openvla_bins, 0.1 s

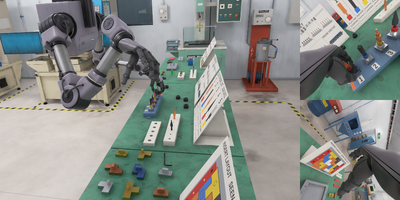R -33 -65 759, -4 98 -22, 88 -7 -47, 96, tips 15 -12 123, 26 105 124, 5 106 125, -16 106 122, -40 102 103. L 54 -60 1737, 5 93 37, -93 -9 35, 33, tips 15 -24 124, 23 -72 126, 5 -72 125, -12 -42 58, -27 -39 53. Base. Camera 666, -6 -92 -38

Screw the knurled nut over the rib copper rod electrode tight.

128 128 128 128 128 128 255 128 128 128 128 128 128 128 128 128 128 128 128 128 128 128 129 128 128 125 90 112 94 128 129 128 128 128 128 128 128 128 128 129 130 128 129 130 128 128 128
